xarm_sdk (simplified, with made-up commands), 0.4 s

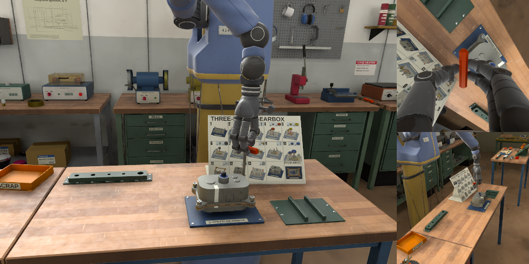R 737 -49 200, 5 -2 -100, 74 -67 5, 12, tips 0 -17 176, 15 17 178, -15 18 177. Base. Camera 1659 -272 552, -95 6 -31, 6 100 2
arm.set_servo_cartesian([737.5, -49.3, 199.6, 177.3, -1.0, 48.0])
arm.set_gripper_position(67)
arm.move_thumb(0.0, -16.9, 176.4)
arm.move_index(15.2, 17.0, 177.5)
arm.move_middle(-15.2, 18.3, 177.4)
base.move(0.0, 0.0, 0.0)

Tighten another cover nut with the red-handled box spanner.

arm.set_servo_cartesian([737.0, -49.9, 197.8, 177.5, -1.0, 24.4])
arm.set_gripper_position(3)
arm.move_thumb(0.0, 7.6, 164.8)
arm.move_index(15.2, 0.7, 171.3)
arm.move_middle(-15.2, -4.6, 167.5)
